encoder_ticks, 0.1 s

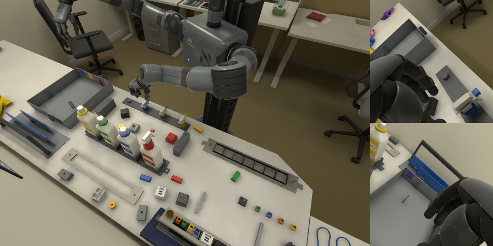R joints 35 89 -4 80 104 -86 -24, 549 -523 321, -1 0 -100, 88 48 -1, 37, tips 16 20 124, 26 73 125, 6 74 125, -13 40 67. L joints 106 55 -102 130 75 -30 37, 428 -80 146, 0 0 -100, -32 95 0, 36, tips 17 -20 123, 26 -73 125, 6 -73 125, -13 -40 66. Torso joints 576. Base. Camera 668 582 794, -37 -48 -79, -79 62 0
2446,3060,2001,2961,3226,1067,1772,37,16,20,124,26,73,125,6,74,125,-13,40,67,3254,2672,887,3530,2897,1711,2463,36,17,-20,123,26,-73,125,6,-73,125,-13,-40,66,576,0,0,2048

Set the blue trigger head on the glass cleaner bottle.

2445,3061,2002,2962,3227,1067,1772,38,16,19,124,26,73,125,6,74,125,-13,40,67,3199,2601,893,3513,2736,1674,2624,36,17,-21,123,26,-73,124,6,-73,125,-13,-40,66,576,0,0,2048
